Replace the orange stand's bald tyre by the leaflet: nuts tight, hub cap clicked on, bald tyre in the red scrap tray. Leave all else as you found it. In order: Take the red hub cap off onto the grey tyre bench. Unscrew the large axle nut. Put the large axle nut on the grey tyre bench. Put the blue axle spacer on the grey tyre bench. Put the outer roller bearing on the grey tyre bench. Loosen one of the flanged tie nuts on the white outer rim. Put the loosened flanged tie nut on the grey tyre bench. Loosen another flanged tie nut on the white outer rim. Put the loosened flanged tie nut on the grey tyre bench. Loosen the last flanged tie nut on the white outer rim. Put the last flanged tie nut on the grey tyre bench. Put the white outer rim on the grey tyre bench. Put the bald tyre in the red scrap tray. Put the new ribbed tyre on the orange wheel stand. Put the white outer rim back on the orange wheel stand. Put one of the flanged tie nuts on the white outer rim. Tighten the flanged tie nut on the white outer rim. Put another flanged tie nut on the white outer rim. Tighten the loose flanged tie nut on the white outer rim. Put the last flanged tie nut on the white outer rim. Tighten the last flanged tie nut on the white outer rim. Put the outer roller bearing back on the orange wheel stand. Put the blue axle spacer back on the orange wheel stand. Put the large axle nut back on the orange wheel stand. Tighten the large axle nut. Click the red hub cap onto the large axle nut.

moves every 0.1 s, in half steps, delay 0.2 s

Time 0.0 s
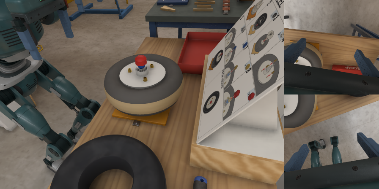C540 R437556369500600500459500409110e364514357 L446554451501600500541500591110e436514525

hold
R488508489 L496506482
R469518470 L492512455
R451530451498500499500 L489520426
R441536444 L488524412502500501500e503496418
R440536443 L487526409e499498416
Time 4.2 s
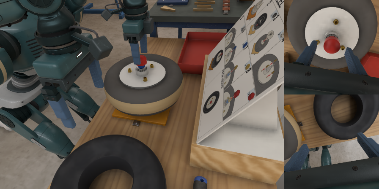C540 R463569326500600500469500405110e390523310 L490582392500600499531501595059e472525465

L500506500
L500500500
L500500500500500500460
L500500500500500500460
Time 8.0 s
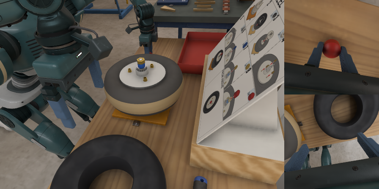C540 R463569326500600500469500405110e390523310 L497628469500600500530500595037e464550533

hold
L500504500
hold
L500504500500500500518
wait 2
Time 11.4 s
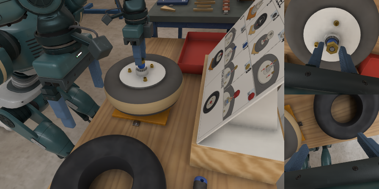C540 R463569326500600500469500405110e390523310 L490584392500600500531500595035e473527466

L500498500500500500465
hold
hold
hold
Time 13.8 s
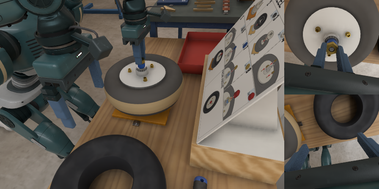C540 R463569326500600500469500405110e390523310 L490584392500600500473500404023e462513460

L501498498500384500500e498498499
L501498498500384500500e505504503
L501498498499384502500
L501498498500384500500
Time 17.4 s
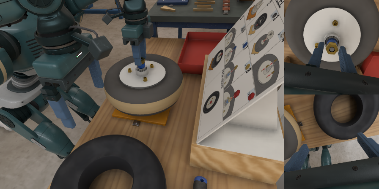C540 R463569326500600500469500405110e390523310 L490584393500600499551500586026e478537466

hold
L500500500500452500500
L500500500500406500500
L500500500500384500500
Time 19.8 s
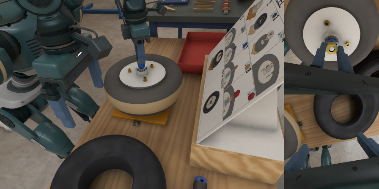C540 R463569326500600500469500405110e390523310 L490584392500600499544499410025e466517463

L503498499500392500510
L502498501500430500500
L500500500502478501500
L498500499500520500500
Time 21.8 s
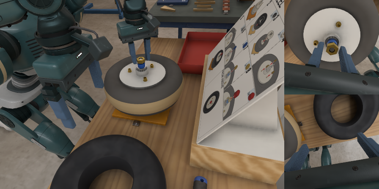C540 R463569326500600500469500405110e390523310 L490584392500600500401500486035e474528466

L497500501500616500500e507514504
L498500499500614500500
L500500500500616500500
L500502500500618500500
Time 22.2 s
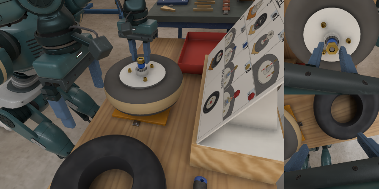C540 R463569326500600500469500405110e390523310 L490584393500600500417500556035e476532466

L500500500500618500500
L500500500500616500500e504512500
L502500501500616500500
L500500500500616500500
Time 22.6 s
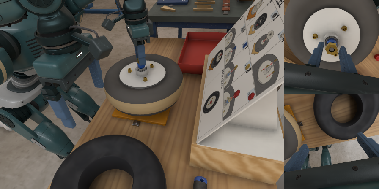C540 R463569326500600500469500405110e390523310 L490584392500600500497500600035e478536466

L500500500500608500465
L500500500500570500500
L500500500500528500500
hold
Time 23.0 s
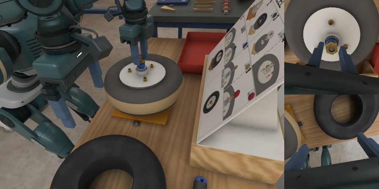C540 R463569326500600500469500405110e390523310 L490584393500600500563500578031e478538466

L500500500500500500500
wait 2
L500500500500454500500
L500500500500408500500e495484502
L500500500500386500500
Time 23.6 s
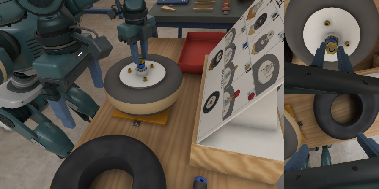C540 R463569326500600500469500405110e390523310 L490584393500600500572500569026e479539466

L500500500500384500500
L500500500500384500500
L500500500500384500500
L500500500500384500500e493480501
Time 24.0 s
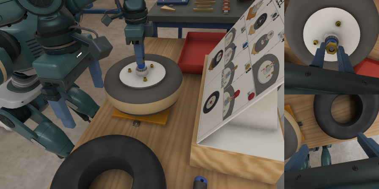C540 R463569326500600500469500405110e390523310 L490584393500600500507500600026e478536466

L500500500500384500500
L500500500500384500500
L500500500500384500500
L501500498500382500500e488478498
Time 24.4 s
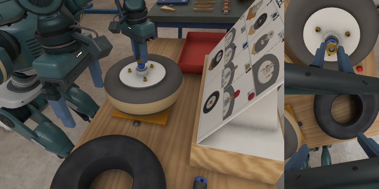C540 R463569327500600500469500405110e390523310 L490584393500600500431500573026e476532466

L501500498500384500500
L501500498500384500500
L501500498500382500500
L501500498500384500500
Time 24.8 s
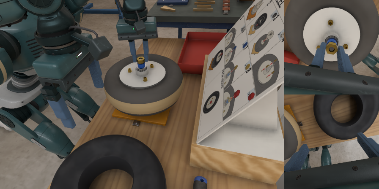C540 R463569326500600500469500405110e390523310 L490584393501600500401501487026e474527466

L501500498500384500500
L501500498500384500500e484476496
L503500499500384500500
L503500499500384500500
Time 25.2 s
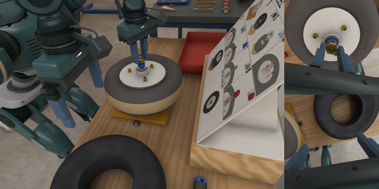C540 R463569326500600500469500405110e390523310 L490583393500600500435500424026e472524465

L503500499498384499500e480474494
L503500499498382499500
L503498499500382500500
L503498499500384500500
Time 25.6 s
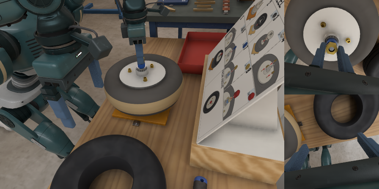C540 R463569326500600500469500405110e390523310 L490583392500600500512500401026e468519464

L503498499498392499510
L502498501500430500509
L500500500500476500500
L500500500500518500500
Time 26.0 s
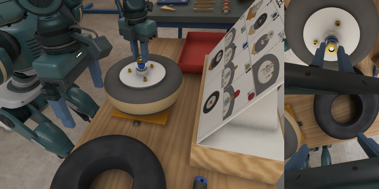C540 R463569326500600500469500405110e390523310 L490583392501600499581499441032e464515462

L500500500500548500500
L500500500500580500500e512512507
L500502500500604500500
L498500499500614500500
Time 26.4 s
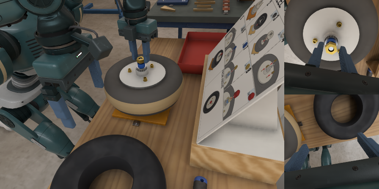C540 R463569326500600500469500405110e390523310 L490583392500600499578499438035e464515462

L500502500500616500500
L500500500500616500500
L500500500500616500500
L500500500498616499500e514518507
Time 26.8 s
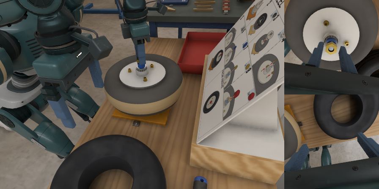C540 R463569326500600500469500405110e390523310 L490583392500600500502500400035e469521464

L500502500498616499500
L500500500500616500500
L500500500500616500500
L500500500500616500500
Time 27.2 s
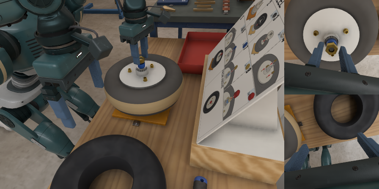C540 R463569326500600500469500405110e390523310 L490583392500600499434500424035e472524465

L499500502500616500500
L500500500498616499500e508514502
L500500500498616499500
L498502499500616500500
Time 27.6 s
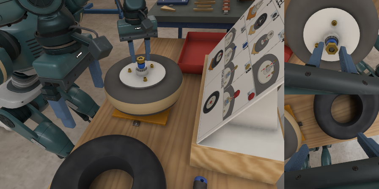C540 R463569326500600500469500405110e390523310 L490583392500600500400500498035e475529466

L500502500500616500500
L500500500500616500500
L500500500500616500500
L500500500500616500500e503508499
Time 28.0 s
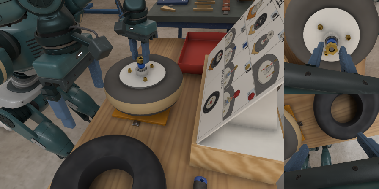C540 R463569326500600500469500405110e390523310 L490584392500600499439500579035e477534466

L500500500498618499500
L500500500498616499500
L500500500501616498500
L502500501501616498500
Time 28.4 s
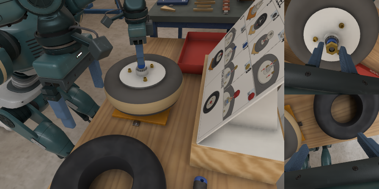C540 R463569326500600500469500405110e390523310 L490583392500600499508501600035e477536466

L500500500500608500465
L500500500500570500500
L500500500500528500500
L500500500500506500500
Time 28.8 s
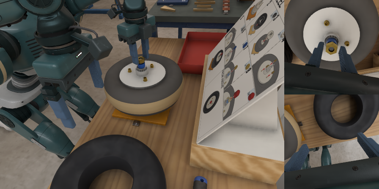C540 R463569326500600500469500405110e390523310 L490583393500600500578500562031e479539466

hold
hold
L500500500500454500500
L500500500500408500500
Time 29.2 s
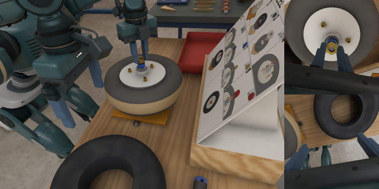C540 R463569326500600500469500405110e390523310 L490583393500600499586500552025e479540466

L500500500500386500500e494480503
L500500500500384500500
L500500500500382500500
L500500500500384500500
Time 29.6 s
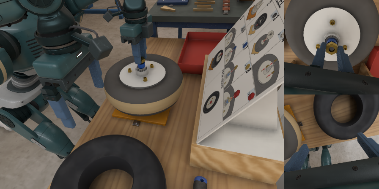C540 R463569326500600500469500405110e390523310 L490583393500600499539500592025e478538466

L500498500500384500500
L500498500499384502500
L500498500499384502500e491478500
L500498500500384500500
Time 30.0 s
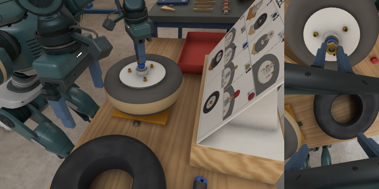C540 R463569326500600500469500405110e390523310 L490583393501600499448501586023e477534467

L500498500502384501500
L500498500502384501500
L500498500500384500500
L501498498500384500500
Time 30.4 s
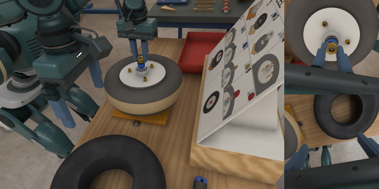C540 R463569326500600500469500405110e390523310 L490583393500600500404500529023e475531466

L501498498500382500500e487476495
L501498498500382500500
L501498498500384500500
L501498498500384500500
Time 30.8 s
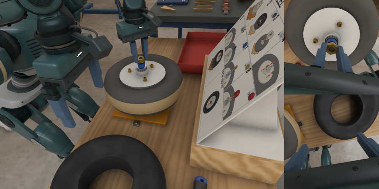C540 R463569327500600500469500405110e390523310 L490583392500600500414500449023e473527466

L503498499500384500500e482474495
L503498499500384500500
L503498499500384500500
L503498499500384500500
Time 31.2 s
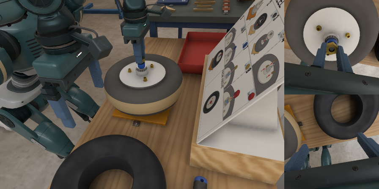C540 R463569326500600500469500405110e390523310 L490583392500600500480500402023e470522465

L503498499500384500500
L503498499500390500512
L503498499500430500500
L502498501500478500500
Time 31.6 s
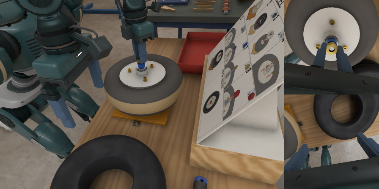C540 R463569326500600500469500405110e390523310 L490583392500600499566499425024e466516463

L499502502500518500500
L497502501500548500500
L500502500500580500500e510512503
L500500500500602500500
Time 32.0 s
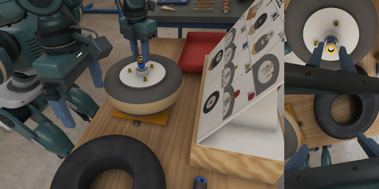C540 R463569326500600500469500405110e390523310 L490583392500600499563499422035e466517463

L500498500501614498500
L500500500501616498500
L500502500500616500500
L500502500500616500500
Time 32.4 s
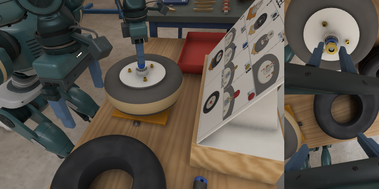C540 R463569326500600500469500405110e390523310 L490583392501600500490500400035e469521464

L500500500500616500500
L500500500500616500500e512518504
L500500500500616500500
L500500500500618500500
